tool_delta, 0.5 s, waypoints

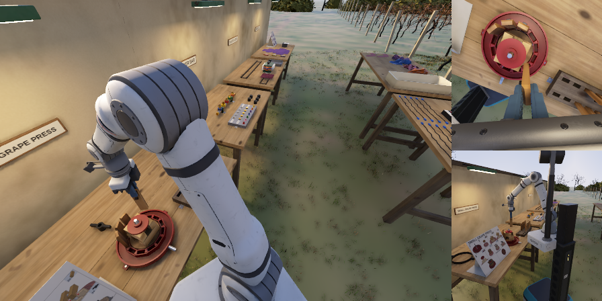R -342 539 371, 0 100 1, -15 -1 99, 11. Base. Camera 844, 0 67 75, 100 0 0

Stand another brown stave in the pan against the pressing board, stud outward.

R567402500501500557489 B500500500
